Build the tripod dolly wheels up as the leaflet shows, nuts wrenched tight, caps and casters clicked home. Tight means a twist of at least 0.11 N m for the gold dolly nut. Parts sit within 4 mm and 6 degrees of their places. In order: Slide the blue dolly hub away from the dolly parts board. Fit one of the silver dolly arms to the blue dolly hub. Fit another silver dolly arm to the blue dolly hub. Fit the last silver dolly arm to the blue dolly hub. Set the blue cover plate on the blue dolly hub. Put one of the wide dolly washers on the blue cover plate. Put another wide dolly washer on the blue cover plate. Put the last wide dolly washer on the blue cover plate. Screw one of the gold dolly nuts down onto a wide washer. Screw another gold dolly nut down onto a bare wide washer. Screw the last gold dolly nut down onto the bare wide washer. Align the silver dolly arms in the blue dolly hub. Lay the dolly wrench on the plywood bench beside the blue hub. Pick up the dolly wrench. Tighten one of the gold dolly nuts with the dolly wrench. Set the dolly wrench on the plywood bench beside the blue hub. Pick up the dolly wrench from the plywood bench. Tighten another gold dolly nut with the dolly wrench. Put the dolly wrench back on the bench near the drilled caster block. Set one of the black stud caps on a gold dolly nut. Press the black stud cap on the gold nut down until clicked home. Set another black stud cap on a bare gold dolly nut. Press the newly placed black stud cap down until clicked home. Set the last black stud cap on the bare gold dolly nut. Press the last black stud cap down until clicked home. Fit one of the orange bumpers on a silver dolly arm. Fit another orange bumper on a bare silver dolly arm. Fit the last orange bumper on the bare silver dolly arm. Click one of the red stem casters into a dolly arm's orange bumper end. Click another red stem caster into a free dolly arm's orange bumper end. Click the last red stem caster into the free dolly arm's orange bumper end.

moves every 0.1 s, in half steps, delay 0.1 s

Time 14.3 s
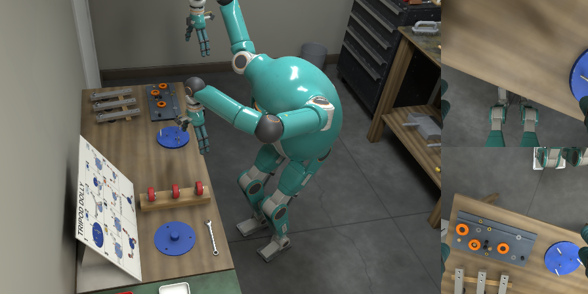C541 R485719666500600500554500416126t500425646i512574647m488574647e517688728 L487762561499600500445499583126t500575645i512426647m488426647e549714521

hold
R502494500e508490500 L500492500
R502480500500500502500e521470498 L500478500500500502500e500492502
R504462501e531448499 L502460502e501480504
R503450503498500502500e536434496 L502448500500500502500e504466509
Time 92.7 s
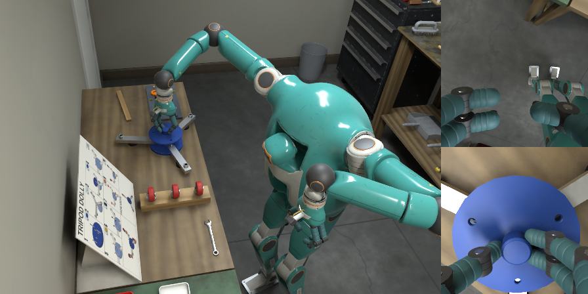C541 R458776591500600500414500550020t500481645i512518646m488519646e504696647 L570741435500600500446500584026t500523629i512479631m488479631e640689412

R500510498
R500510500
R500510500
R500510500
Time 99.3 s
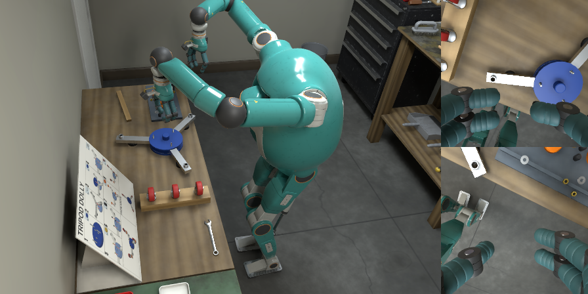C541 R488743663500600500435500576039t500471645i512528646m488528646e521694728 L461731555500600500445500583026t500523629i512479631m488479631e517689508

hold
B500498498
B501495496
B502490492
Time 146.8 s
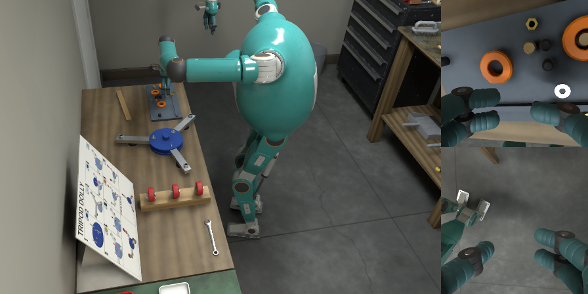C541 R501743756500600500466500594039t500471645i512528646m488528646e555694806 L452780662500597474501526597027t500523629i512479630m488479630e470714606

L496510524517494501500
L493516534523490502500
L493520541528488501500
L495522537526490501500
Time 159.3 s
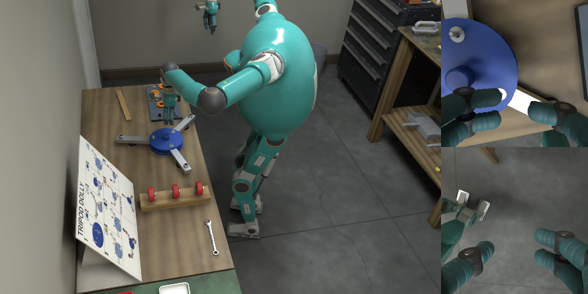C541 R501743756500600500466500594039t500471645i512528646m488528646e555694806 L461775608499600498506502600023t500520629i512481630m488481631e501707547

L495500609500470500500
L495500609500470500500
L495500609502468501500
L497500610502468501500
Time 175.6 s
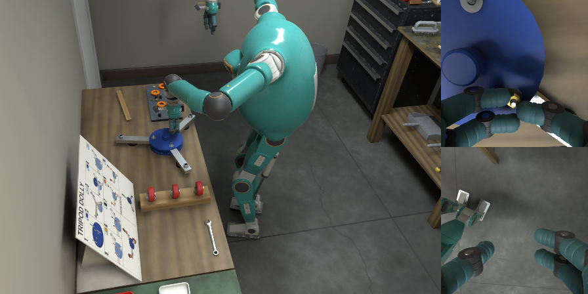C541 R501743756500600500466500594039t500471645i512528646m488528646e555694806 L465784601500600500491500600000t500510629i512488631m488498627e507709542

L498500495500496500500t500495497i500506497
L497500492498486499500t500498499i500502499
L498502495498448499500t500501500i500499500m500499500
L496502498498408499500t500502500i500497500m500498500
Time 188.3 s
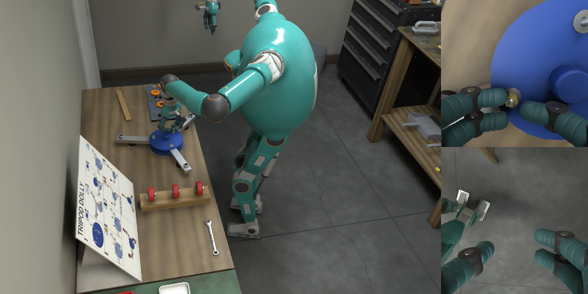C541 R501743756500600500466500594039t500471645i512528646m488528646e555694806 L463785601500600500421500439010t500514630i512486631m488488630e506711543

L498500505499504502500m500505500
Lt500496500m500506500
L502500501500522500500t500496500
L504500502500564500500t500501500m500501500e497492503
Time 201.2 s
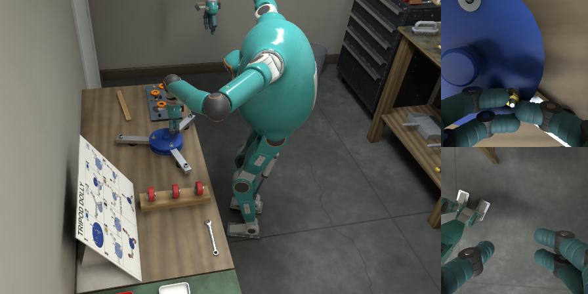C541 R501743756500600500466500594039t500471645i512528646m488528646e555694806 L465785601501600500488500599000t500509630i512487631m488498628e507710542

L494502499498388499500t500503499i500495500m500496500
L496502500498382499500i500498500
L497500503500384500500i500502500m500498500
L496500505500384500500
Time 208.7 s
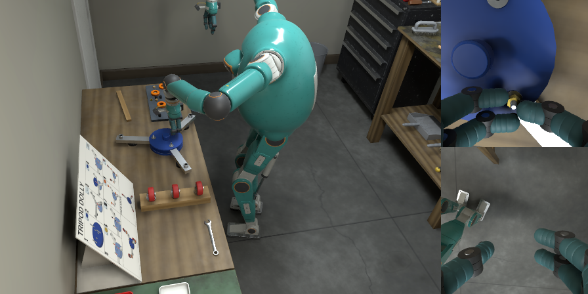C541 R501743756500600500466500594039t500471645i512528646m488528646e555694806 L465785601500600500458500591003t500511630i512486631m488497628e507709543

L497500503500386500500i500502500
L497500503500386500500t500501500m500494501
L495500502498386499500m500494502e494500504
L493500501498384499500
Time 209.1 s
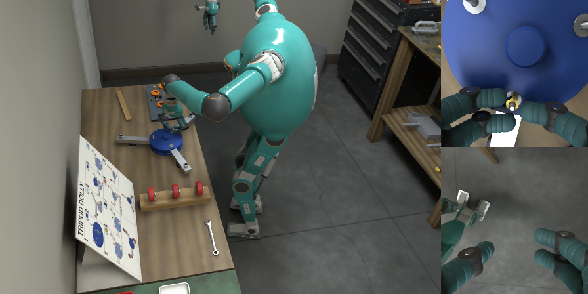C541 R501743756500600500466500594039t500471645i512528646m488528646e555694806 L464785601500600500404500528007t500513629i512486631m488493628e506710543

L494500499500384500500i500501499m500497501
L495500498500392500500m500498501
L496500498500432500500
L497500501500474500500i500502499
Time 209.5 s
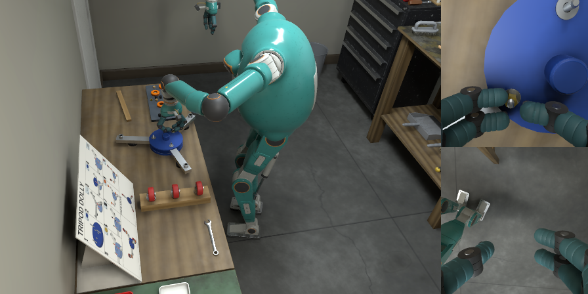C541 R501743756500600500466500594039t500471645i512528646m488528646e555694806 L463785601500600500415500448010t500513629i512486631m488488630e506711543

hold
Li500503499
hold
hold
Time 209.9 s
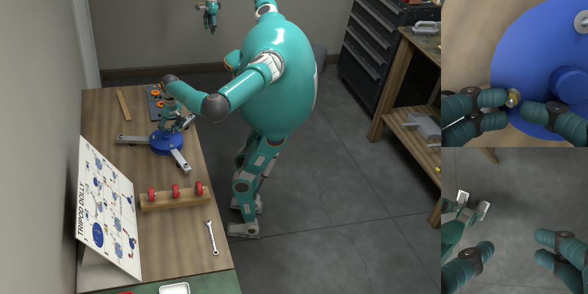C541 R501743756500600500466500594039t500471645i512528646m488528646e555694806 L463785601500600500421500438010t500514629i512486631m488488630e506711543

L498500504500502500500t500496500i500502499m500504500
L499500506500504500500t500495500i500501499m500505500
L498500504500506500500m500505500
L499500502500514500500t500496500m500505500
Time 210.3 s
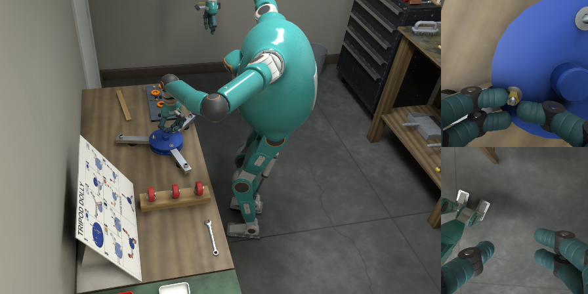C541 R501743756500600500466500594039t500471645i512528646m488528646e555694806 L463785602500600500421500439004t500510629i512486631m488491631e505711543

L502500501500550500500t500497500m500504500
L505500502502590501500t500501500m500501500
L506502501502610501500t500499499i500503499m500501499e503492499
L506500501500614500500t500496497i500505498m500503498
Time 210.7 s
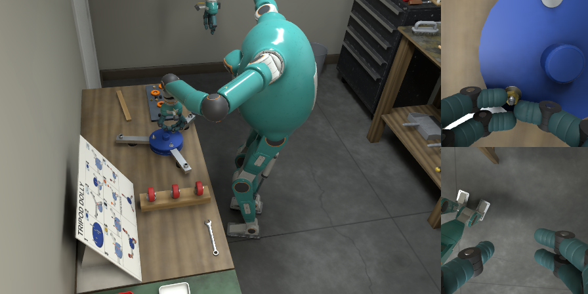C541 R501743756500600500466500594039t500471645i512528646m488528646e555694806 L463785602500600500402500481001t500509630i512486631m488495631e505711543

L506500501500614500500t500493495i500507497m500505497
L505500498500614500500
L506500496502614501500
L505500494502616501500i500508497m500502499
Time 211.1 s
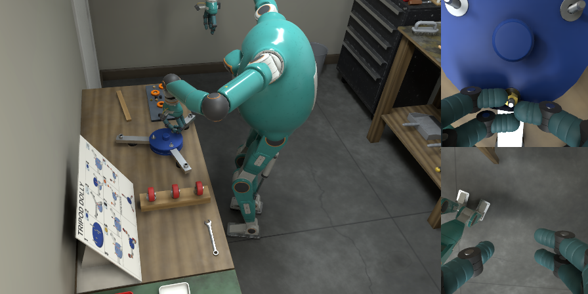C541 R501743756500600500466500594039t500471645i512528646m488528646e555694806 L464785602500600500421500561000t500508629i512486631m488498628e506710543

L503500493500614500500e503490497
L501500492500604500500
L499500493500568500500
hold
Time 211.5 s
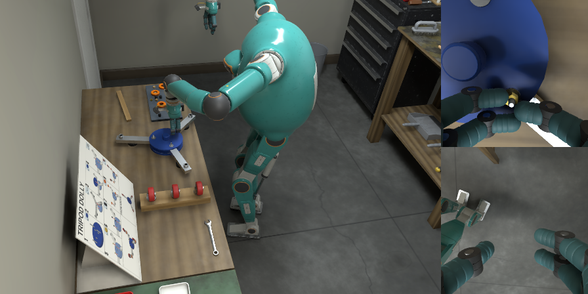C541 R501743756500600500466500594039t500471645i512528646m488528646e555694806 L465785601500600500486500599000t500509629i512487631m488499628e507709543

hold
hold
L496500494t500496498i500504498
L494500493499488502500t500499500i500501500m500500501
L494500495499448502500t500502500i500498500m500498500
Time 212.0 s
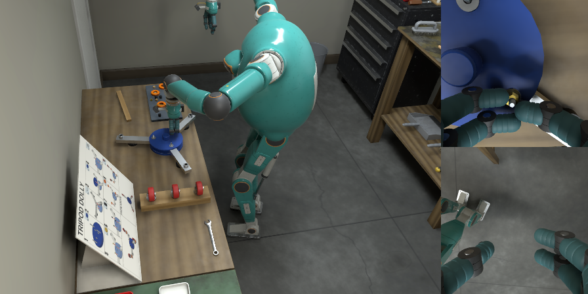C541 R501743756500600500466500594039t500471645i512528646m488528646e555694806 L465785601500600500491500600000t500509630i512487631m488499628e507709542

L495502498498406499500t500503500i500496500m500497500
L496502500498386499500t500503499m500496499
L495502502500382500500i500499500m500497500
L494500504500384500500t500502499i500502500e497500503
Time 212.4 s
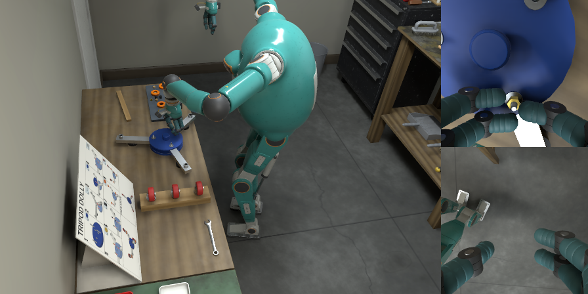C541 R500743756500600500466500594039t500471645i512528646m488528646e555694806 L465785601500600499439500579005t500512630i512484631m488496628e507710543

L494500504498386499500t500501500i500503500m500494501
L495500502498386499500m500494502
L496502500500386500500m500494502
L495500498500386500500
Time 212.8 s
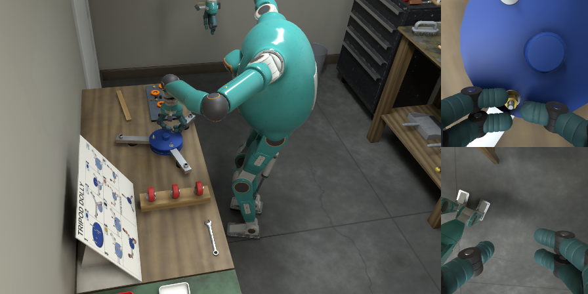C541 R501743756500600500466500594039t500471645i512528646m488528646e555694806 L463785601500600500400500496009t500514629i512487631m488490629e506710543

L495500498500394500500
L496500500500432500500i500501499
Li500502499
hold
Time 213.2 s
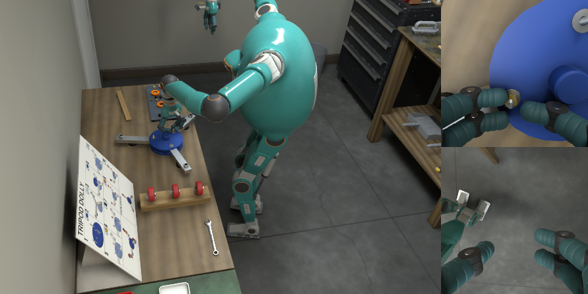C541 R501743756500600500466500594039t500471645i512528646m488528646e555694806 L463785601500600500421500439010t500514629i512486631m488488630e506711543

hold
hold
L498500504t500496500i500502499m500504500
L500500504499502502500t500495500i500501499
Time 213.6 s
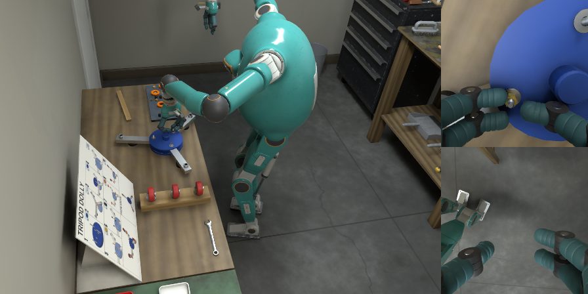C541 R501743756500600500466500594039t500471645i512528646m488528646e555694806 L463785601500600500421500438010t500514630i512486631m488488630e506711543

L500500504499506502500m500505500
L501500503500514500500t500496500m500505500e497492503
L502500501500550500500t500496500m500504500
L504500502500590500500t500500499i500501500m500500499
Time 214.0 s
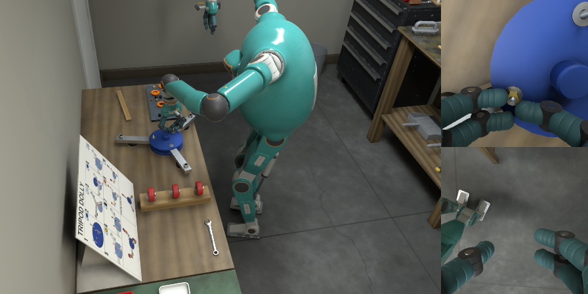C541 R501743756500600500466500594039t500471645i512528646m488528646e555694806 L463785602500600500416500446002t500509630i512486631m488494630e505711543

L506500501500610500500t500499498i500504499m500500499
L506500501500614500500t500497496i500506497m500502498
L507500499502614501500t500494496i500506497m500504498
L505500498502614501500t500494496
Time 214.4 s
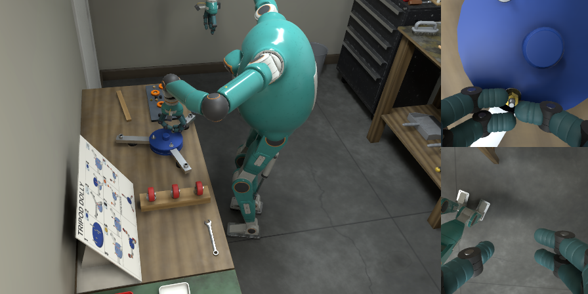C541 R501743756500600500466500594039t500471645i512528646m488528646e555694806 L464785602499600500403500523001t500509629i512486631m488495629e506711543

L504500495500612500500t500493496i500507497m500503499e503490497
L505500494500614500500i500508497
L503500493500614500500
L501500492500606500500
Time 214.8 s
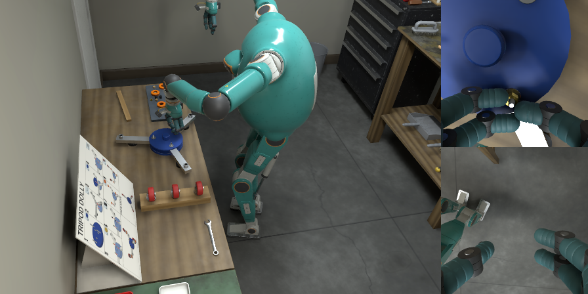C541 R501743756500600500466500594039t500471645i512528646m488528646e555694806 L465785602500600500452500588000t500509629i512487631m488498628e506709543

L499500493500568500500i500508496
hold
L497500497500504500500
hold
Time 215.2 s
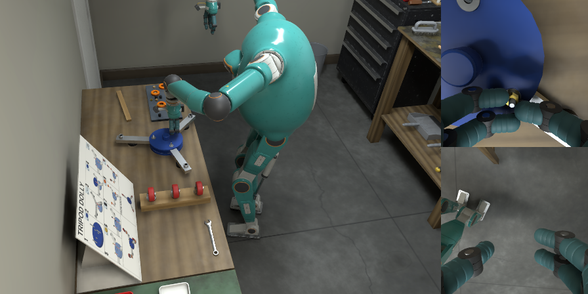C541 R501743756500600500466500594039t500471645i512528646m488528646e555694806 L465785601500600500491500600000t500509630i512487631m488498628e507709542

hold
L496500494500496500500t500494496i500506497
L494500493500486500500t500498499i500502499
L494500493499448502500t500501500i500499500m500499500
L493500497497406501500t500502500i500497500m500497500
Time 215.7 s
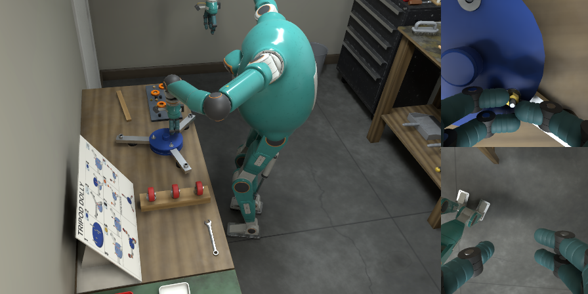C541 R501743756500600500466500594039t500471645i512528646m488528646e555694806 L465785601500600501488500599000t500509630i512487631m488498628e507709542

L494502499498386499500t500503499i500495500m500496500e494500504
L495502502500382500500t500502499i500497500m500496500
L495500502500386500500t500502500i500501500
L497500503500386500500i500503500m500495501
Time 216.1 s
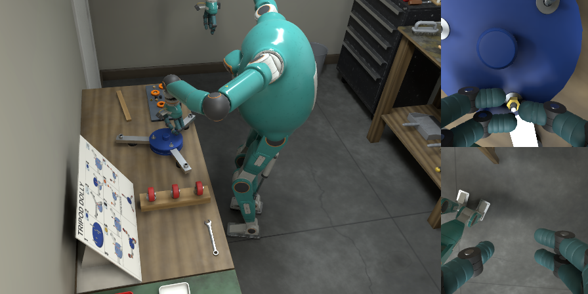C541 R500743756500600500466500594039t500471645i512528646m488528646e555694806 L464785601499600500423500564006t500512629i512484631m488495628e507709543

L495500502498386499500t500501500m500495502
L495500502498384499500m500495502
L494500499500384500500i500501500e497498503
L495500498500394500500m500498501
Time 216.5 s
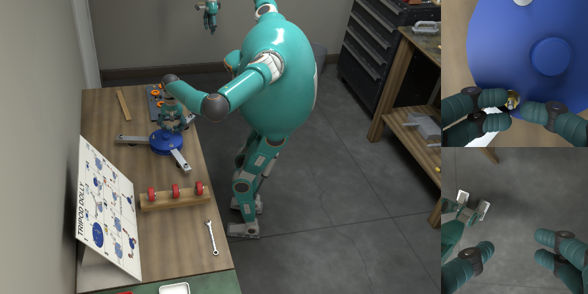C541 R501743756500600500466500594039t500471645i512528646m488528646e555694806 L463785601500600499401500484009t500514630i512486631m488490630e506711543

L496498498500432500500
L497500501500476500500i500502499
L497500501
hold
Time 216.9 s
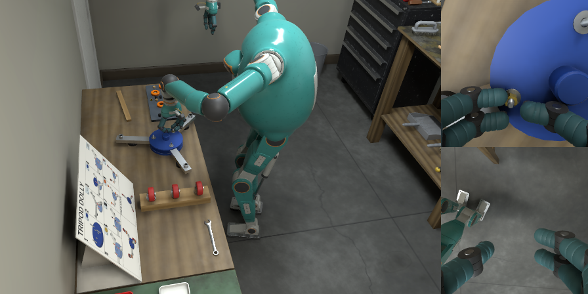C541 R501743756500600500466500594039t500471645i512528646m488528646e555694806 L463785601500600500422500438010t500514629i512486631m488488630e506710543

Li500503499
Lt500496500i500502499m500504500
L498500504t500495500i500501499m500505500
L498500505502504501500
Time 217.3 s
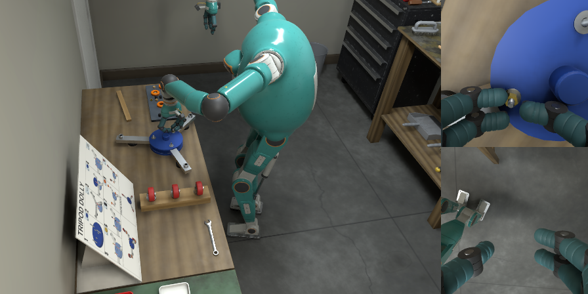C541 R501743756500600500466500594039t500471645i512528646m488528646e555694806 L463785601500600500422500438008t500512629i512486631m488489630e506710543

L498500504502506501500t500496500m500505500
L500500500500512500500t500497500m500504500
L502500501500550500500t500499500
L505500502500590500500t500499498i500503499m500501499
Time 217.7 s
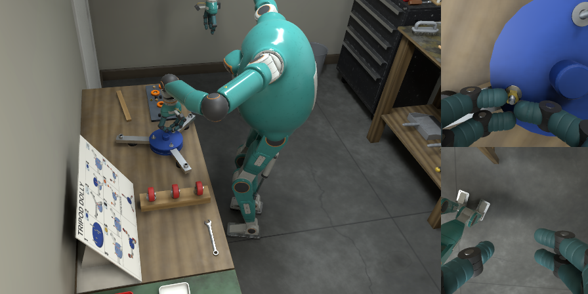C541 R501743756500600500466500594039t500471645i512528646m488528646e555694806 L462785602500600500416500445001t500508630i512486631m488495631e505711543

L506500501500610500500t500497497i500506498m500502498
L506500501502614501500t500494495i500507497m500504497
L507500499502616501500e503492499
L505500498500614500500t500493495i500508496m500503498
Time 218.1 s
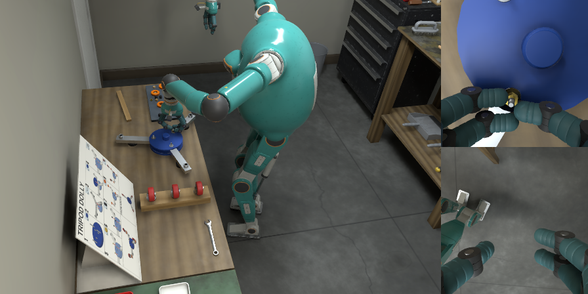C541 R501743756500600500466500594039t500471645i512528646m488528646e555694806 L464785602500600500402500522000t500508629i512486631m488497629e506711543

L504500495500614500500
L505500494502614501500t500493496
L503500493502614501500
L501502492500606500500
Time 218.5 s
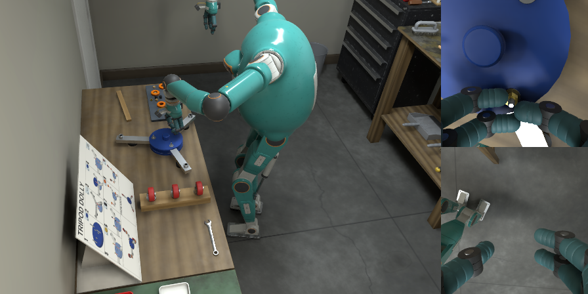C541 R501743756500600500466500594039t500471645i512528646m488528646e555694806 L465785602500600501452499588000t500508629i512486631m488498628e506710543

L499502493500568500500
L498502495500526500500
hold
hold
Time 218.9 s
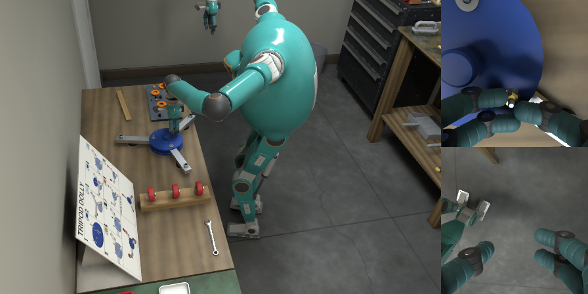C541 R501743756500600500466500594039t500471645i512528646m488528646e555694806 L465785601501600501491500600000t500508629i512486631m488498628e507710542

L497500492497496501500t500495496i500506497
L496502489497486503500t500498499i500502499m500501500e502490501
L494502493497448501500t500501500i500499500m500499500
L495502496498408499500t500501500i500497500m500497500
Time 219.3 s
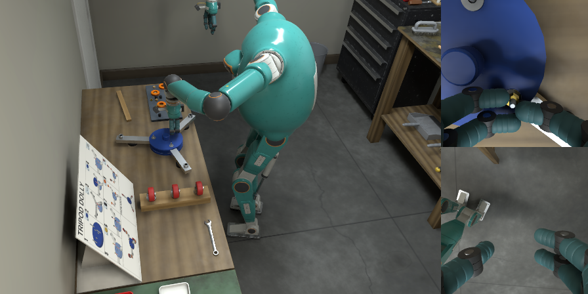C541 R501743756500600500466500594039t500471645i512528646m488528646e555694806 L465785601499600499483500599000t500510630i512488630m488499628e507709542

L496504498498388499500t500502499i500495501m500496500
L496502500498382499500t500502499i500497500m500496500
L495502502500382500500i500501500
L497500503500384500500i500503500
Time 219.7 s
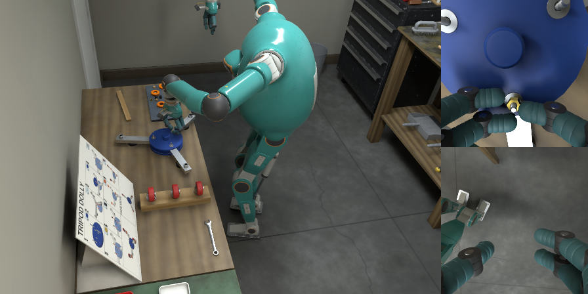C541 R500743756500600500466500594039t500471645i512528646m488528646e555694806 L464785601500600499417501556006t500512629i512484631m488495628e506710543

L495500502500386500500t500501500m500495501e497498503
L493500501500388500500i500502500m500494502
L494500499498386499500
L495500498498392499500
